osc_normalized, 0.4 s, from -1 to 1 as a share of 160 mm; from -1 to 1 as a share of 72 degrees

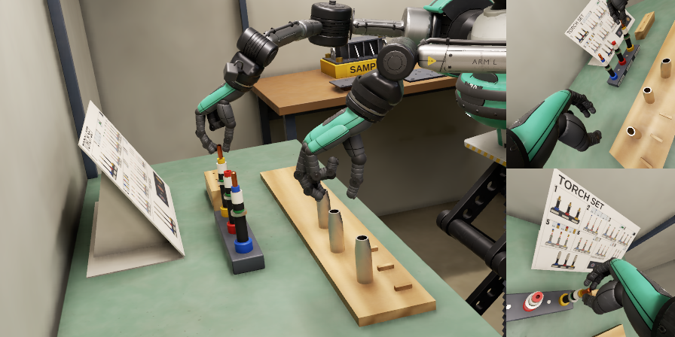R 648 -87 169, 0 -1 -100, 85 -53 0, 13, tips 14 33 124, 24 61 125, 6 61 125, -10 40 60, -22 39 54. L 524 288 179, 0 1 -100, -87 50 1, 34, tips 15 -22 124, 24 -71 125, 6 -71 125, -10 -40 66, -21 -39 59. Base. Camera 774 1106 519, -15 -93 -32, -97 20 -12

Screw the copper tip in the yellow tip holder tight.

[-0.004, -0.005, 0.001, 0.005, 0.004, 0.607, 0.75, 0.000, 0.000, 0.000, 0.000, 0.000, 0.000, 0.000, -0.007, 0.002, 0.001, -0.002, 0.022, 0.001, 0.001, 0.014, 0.000, 0.000, 0.000, 0.000, 0.000, 0.000, 0.29, 0.000, 0.000, 0.000, 0.000, 0.000, 0.000, 0.000, 0.000, 0.000, 0.000, 0.000, 0.000, 0.000, 0.000, 0.000, 0.000, 0.000, 0.000]
